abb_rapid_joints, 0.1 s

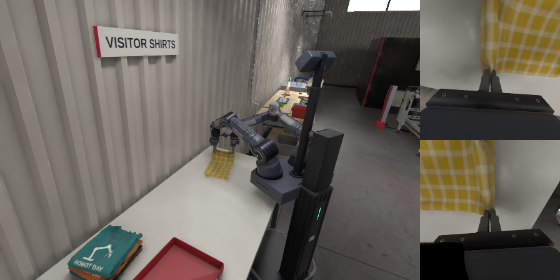R joints -9 77 32 61 -55 67 3, 558 54 80, -3 2 -100, 75 -66 -3, 3. L joints 0 73 4 46 -28 66 -120, 654 172 72, -3 2 -100, -72 69 3, 3. Torso joints 589. Base. Camera -775 1093 889, 79 -48 -39, -51 -86 4
T_ROB_R: MoveAbsJ [-8.8,77.5,32.1,60.7,-54.7,67.2,3.0], vmax, fine, tool0;
T_ROB_R: g_MoveTo 3.4;
T_ROB_L: MoveAbsJ [0.0,73.0,4.4,45.9,-27.9,65.8,-119.5], vmax, fine, tool0;
T_ROB_L: g_MoveTo 2.9;
Set_torso [588.7];
Set_base [0.0,0.0,0.0];

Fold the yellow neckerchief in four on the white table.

T_ROB_R: MoveAbsJ [-8.8,77.3,32.1,60.9,-54.6,67.3,3.1], vmax, fine, tool0;
T_ROB_R: g_MoveTo 5.6;
T_ROB_L: MoveAbsJ [0.0,72.7,4.4,46.3,-27.9,65.7,-119.4], vmax, fine, tool0;
